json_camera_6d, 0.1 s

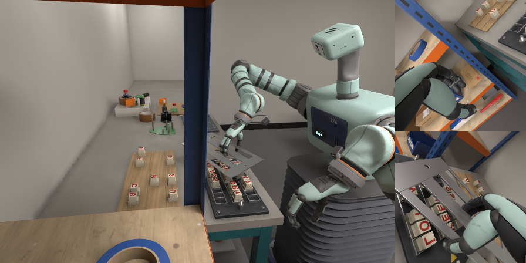R 131 75 845, -5 93 36, -80 17 -57, 47, tips 13 11 103, 18 73 105, 4 69 104. L 233 189 478, -2 93 38, 99 -4 15, 34, tips 13 -16 104, 18 -63 106, 4 -63 105. Base. Camera 470, 2 -93 -37
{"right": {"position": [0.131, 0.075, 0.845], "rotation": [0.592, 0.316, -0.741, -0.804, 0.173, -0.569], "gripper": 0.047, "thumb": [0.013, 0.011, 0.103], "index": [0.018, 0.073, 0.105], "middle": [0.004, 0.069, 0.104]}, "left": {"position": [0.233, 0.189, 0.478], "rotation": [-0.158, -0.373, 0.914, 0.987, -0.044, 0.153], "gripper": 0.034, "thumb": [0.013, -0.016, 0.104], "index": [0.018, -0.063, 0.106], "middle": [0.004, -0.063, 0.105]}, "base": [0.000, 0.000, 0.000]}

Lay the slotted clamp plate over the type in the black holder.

{"right": {"position": [0.142, 0.090, 0.814], "rotation": [0.459, 0.340, -0.821, -0.886, 0.112, -0.449], "gripper": 0.033, "thumb": [0.016, 0.045, 0.095], "index": [0.017, 0.043, 0.099], "middle": [0.004, 0.057, 0.102]}, "left": {"position": [0.234, 0.189, 0.478], "rotation": [-0.158, -0.372, 0.915, 0.987, -0.044, 0.153], "gripper": 0.034, "thumb": [0.013, -0.016, 0.104], "index": [0.018, -0.062, 0.106], "middle": [0.004, -0.063, 0.105]}, "base": [0.000, 0.000, 0.000]}
